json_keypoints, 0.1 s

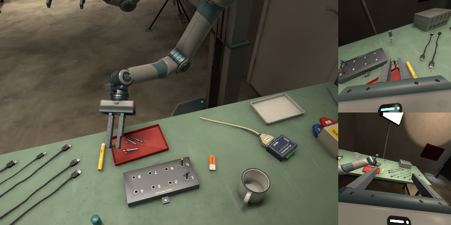R 696 -108 398, 25 94 -22, 96 -23 13, 128. L 665 509 98, 38 77 -51, 90 -45 0, 23. Camera 637 1089 786, -22 -67 -71, -93 36 -5
{"right": {"points": [665.4, -220.8, 424.5, 624.4, -90.9, 387.9, 767.2, -124.7, 407.6]}, "left": {"points": [619.3, 417.1, 159.2, 684.6, 499.6, 97.6, 645.7, 519.0, 97.6]}}

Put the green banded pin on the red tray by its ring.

{"right": {"points": [665.7, -220.6, 424.4, 624.7, -90.8, 387.7, 767.5, -124.5, 407.6]}, "left": {"points": [618.3, 416.4, 151.4, 679.1, 501.2, 89.8, 649.1, 516.1, 89.8]}}
